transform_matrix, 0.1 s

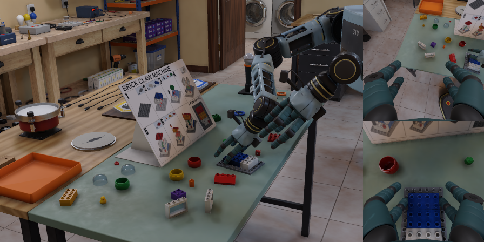R 493 -15 35, 46 -38 -80, -63 -77 0, 85, tips 19 -51 131, 19 50 131, -19 39 132, -19 -40 132. L 442 359 258, 66 -21 -72, -30 -95 0, 85, tips 19 50 131, 19 -51 131, -19 -50 131, -19 50 131. Base. Camera 685 1376 669, -2 -94 -35, -100 4 -4
right matrix: 0.618 -0.635 0.464 0.493 -0.506 -0.773 -0.383 -0.015 0.602 0.002 -0.798 0.035; gripper: 0.085; thumb: 0.019 -0.051 0.131; index: 0.019 0.050 0.131; middle: -0.019 0.039 0.132; ring: -0.019 -0.040 0.132
left matrix: 0.683 -0.305 0.663 0.442 -0.218 -0.952 -0.213 0.359 0.697 0.001 -0.717 0.258; gripper: 0.085; thumb: 0.019 0.050 0.131; index: 0.019 -0.051 0.131; middle: -0.019 -0.050 0.131; ring: -0.019 0.050 0.131
base: 0.000 0.000 0.000

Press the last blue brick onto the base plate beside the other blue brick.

right matrix: 0.617 -0.634 0.465 0.493 -0.506 -0.773 -0.383 -0.014 0.603 0.001 -0.798 0.035; index: 0.019 0.051 0.131; middle: -0.019 0.045 0.132; ring: -0.019 -0.048 0.131
left matrix: 0.683 -0.305 0.663 0.442 -0.219 -0.952 -0.213 0.359 0.697 0.000 -0.717 0.258
